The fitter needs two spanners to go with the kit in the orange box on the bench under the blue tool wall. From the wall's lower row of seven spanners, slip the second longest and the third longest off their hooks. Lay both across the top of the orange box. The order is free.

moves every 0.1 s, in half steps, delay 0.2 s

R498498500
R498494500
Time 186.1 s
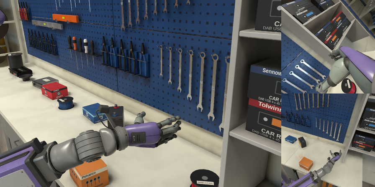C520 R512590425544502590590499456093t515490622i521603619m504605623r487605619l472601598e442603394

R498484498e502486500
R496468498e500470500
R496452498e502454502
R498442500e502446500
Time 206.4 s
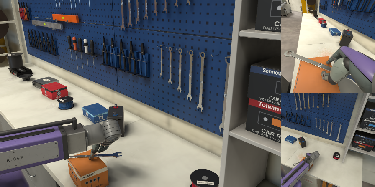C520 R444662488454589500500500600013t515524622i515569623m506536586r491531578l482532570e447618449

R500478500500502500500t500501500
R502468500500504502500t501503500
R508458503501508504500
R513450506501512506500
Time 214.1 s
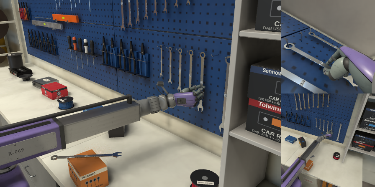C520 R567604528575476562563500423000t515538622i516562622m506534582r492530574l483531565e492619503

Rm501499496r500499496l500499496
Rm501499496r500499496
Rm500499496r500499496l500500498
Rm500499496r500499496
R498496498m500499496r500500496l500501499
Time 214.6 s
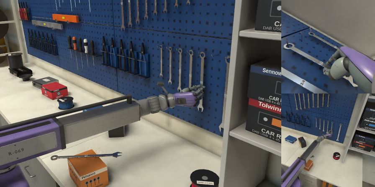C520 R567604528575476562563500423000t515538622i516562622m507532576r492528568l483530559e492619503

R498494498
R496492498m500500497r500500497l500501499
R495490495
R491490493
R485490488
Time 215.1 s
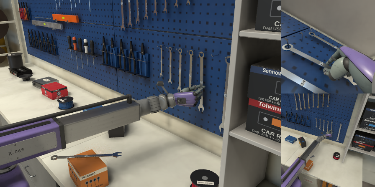C520 R566604528575476562563500423000t514538622i516562622m507532572r492528565l483531557e491618503

R482490484m500501499r500501498
R478490481
R475490477
R471488474
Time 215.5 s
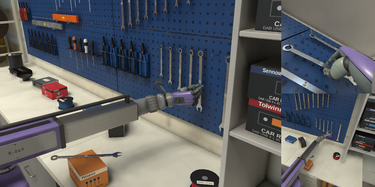C520 R564602525575476562563500423000t514538622i516562622m507532571r492528564l483531556e488617501

R467490472
R464492469500500502500
R460496469498498504500
R458500468495494505500t504519491
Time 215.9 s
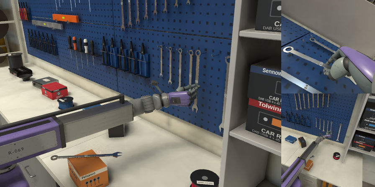C520 R558601521575476562563500423000t514538622i516562622m507533570r492529564l483531556e482615496

R455510470493486507500
R453518474491478509500
R450524480491472511500
R447526485489468511500
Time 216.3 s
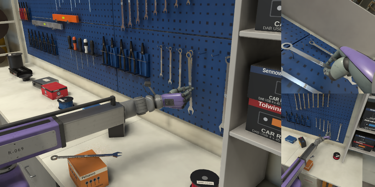C520 R549602515572482567568500427000t515538621i516562622m507533570r492529564l483531556e473615486

R447528489489464511500
R447528489487462510500
R451524492487464510500
R453522492485464508500
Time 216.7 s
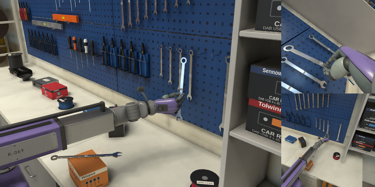C520 R539609514556492582583500444000t515538621i516562622m507533570r492529564l483531556e466615473

R457520488485462508500
R460518485483462506500
R462516479483464506500
R463514475481464504500
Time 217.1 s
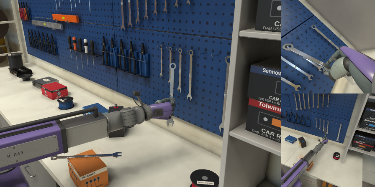C520 R529614513534504594594501466000t515538621i516562622m507533570r492529564l483531556e463614461

R461516471479464503500
R461516471477466503500
R457516474477466503500
R450518480478466501500
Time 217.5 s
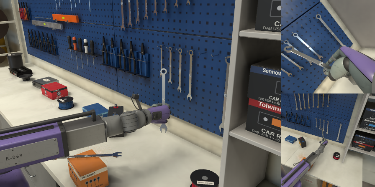C520 R520618508510517598599501490000t515538621i516562622m507533570r492529564l483531556e464612450

R443518485478466499500t504518492
R441518490476466499500
R436516494476466497500
R436516496478466495500
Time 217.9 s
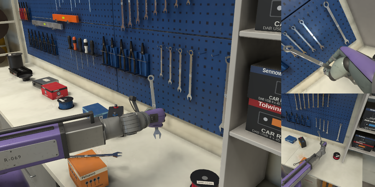C520 R509623505488532594599502512000t515538621i516562622m507533570r492529564l483531556e464609444

R434516496479464493500
R434516494479464493500
R435516492479464493500
R435514488481464492500
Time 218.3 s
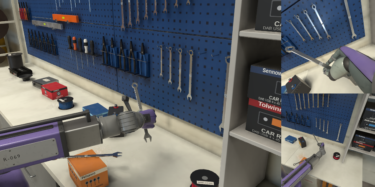C520 R496627504468547583594503535000t516538621i516562622m507533570r492529564l483531556e462607442

R438514484483464490500
R440514480483464490500
R442512479483464488500
R444510477483464488500
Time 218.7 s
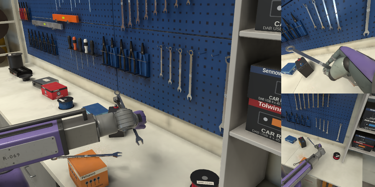C520 R482631501454559566583503555000t516538621i516562622m507533570r492529564l483531556e459605441

R447508475486462486500
R449508473488462486500
R451508472488462486500
R453506470490464487500
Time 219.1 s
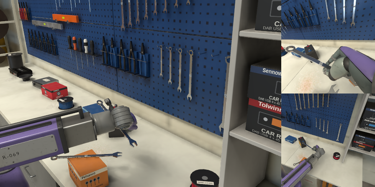C520 R471634495445569547567503574000t516538621i516562622m507533570r492529564l483531556e457603440

R456504468490462487500
R456504466492462487500
R460506467494462487500
R462512469494464487500
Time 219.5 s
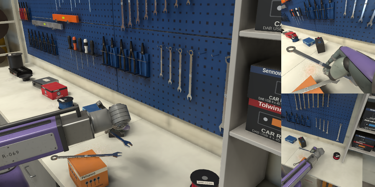C520 R462636489443577527547504588000t516538621i516562622m507533570r492529564l483531556e456601440

R464520469496466487500
R465530471496468487500
R467540474498470488500
R471546478498474488500t501518493i503480494
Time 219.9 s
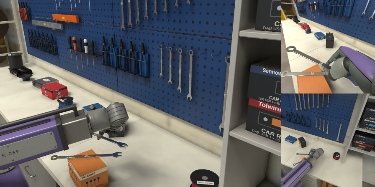C520 R454640482445583511525504597000t516538621i516562622m507533570r492529564l483531556e453602440

R474546481498478488500
R480536485497482490500
R485524488499488494500
R493512493501494496500t504520491i503482494
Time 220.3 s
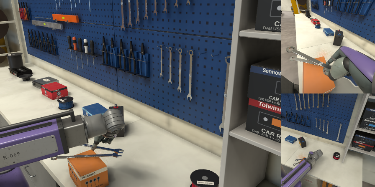C520 R449649478452588500509505600000t515537622i516561622m507533570r492529564l483531556e450607440

R497504496500498498500
hold
hold
hold
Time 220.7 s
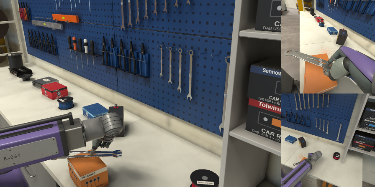C520 R447652477454589498505505600000t515537622i516561622m507533570r492529564l483531556e449608440

R498500498500498500500
R498502498
R496510498500498498500
R496518498500496498500
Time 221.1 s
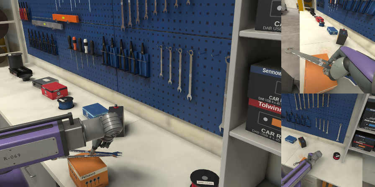C520 R447652476454589498504505600000t515537622i516561622m507533570r492529564l483531556e449609440

R495528495501494496500
R495532495501494496500
R495530495501496496500
R496526498501496496500
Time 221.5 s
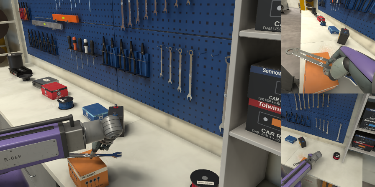C520 R447657476456590496501505600000t515537622i516561622m507533570r492529564l483531556e448613440

R498518498
R498512498
hold
R498502498
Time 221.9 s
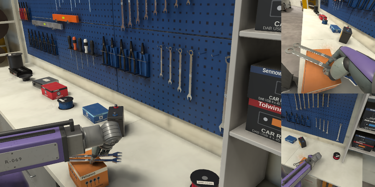C520 R446662476458590496499504600000t515537622i516561622m507533570r492529564l483531556e448616440

hold
hold
hold
Rt501510497i501490498
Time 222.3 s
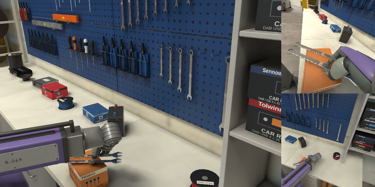C520 R446662476458590496499504600000t516538622i516562622m507533570r492529564l483531556e448616440

Rt499500500i500499500r500499500
Rt500499500i500501500r500499500
Rt500499500r500500499
Rt500499500r500501500
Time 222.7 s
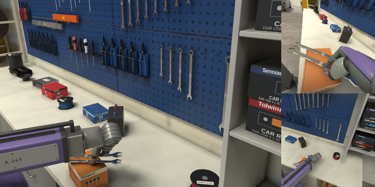C520 R446662476458590496499504600000t516537622i516563622m507533570r492528564l483531556e448616440

Rt500498500i500501500
Rt500496500i500503500
Rt500495500
Rt499495500i500501500r500500499
Rt499498500
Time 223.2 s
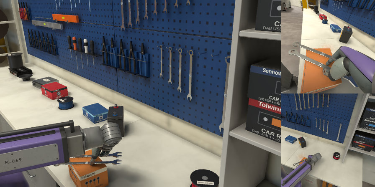C520 R446662476458590496499504600000t516535622i516564623m507533570r492529565l483531556e448616440

Ri500500499
Rt500501500
Rt500502500
Ri500499500
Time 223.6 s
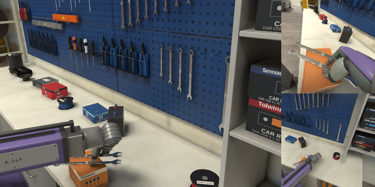C520 R446662476458590496499504600002t516532622i516565622m507533570r492529564l483531556e448616440

hold
Ri500498500
Ri500497500
hold
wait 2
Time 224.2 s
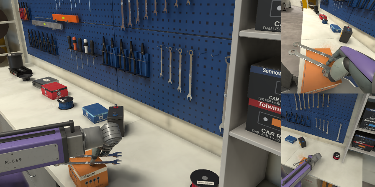C520 R446662476458590496499504600000t516533622i516562622m507533570r492529564l483531556e448616440

R498500498
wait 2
Rt500497500i500502500m500500502r500500501l500500501
R500496500t499488501i499508501m500500506r499501505l500500506
R500488500t499481500i499513501m500500509r499501506l500499508
R500478500500502502500t499481500i499515501m499502507r499500504l500500506
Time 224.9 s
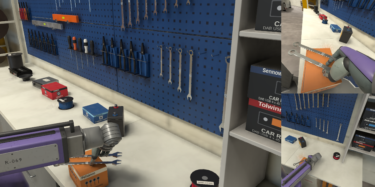C520 R446662476458590496499504600003t516531622i516564622m507533573r492529566l483531558e448616440

R502464500499506504500i500513500m500501504r500500506l500500506
R508452503501510506500t500495500i500509500m500501503r500500505
R515438508501516508500m500501503r500501503l500500504
R523428513500520512500m499502504r500501502l500501502
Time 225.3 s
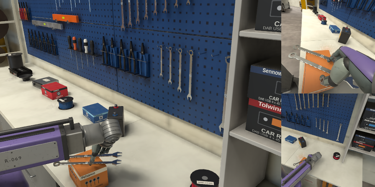C520 R447656476455589497503505600030t515512622i515581623m507534580r492530575l482530566e448612440

R528422518502524514500r500501502l500501502
R534420520502524514500m500501503l500501502
R536426519502522512500l500501502
R534432516503516510500m500501502l500501502
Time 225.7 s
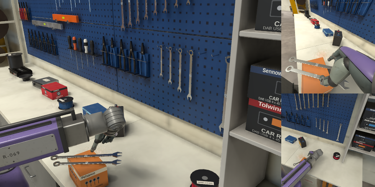C520 R452641480448585505517505598032t515512622i515583623m506536584r492531577l482531569e453601440

R527444511501510506500
R519458508m500500501
R509476505502502500500m500500501
R504488502
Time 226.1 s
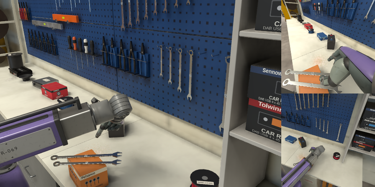C520 R458630483445583509525505597032t515512622i515583623m506536586r492531578l482532570e458593442

R500494498
R500496498500500500500
hold
hold
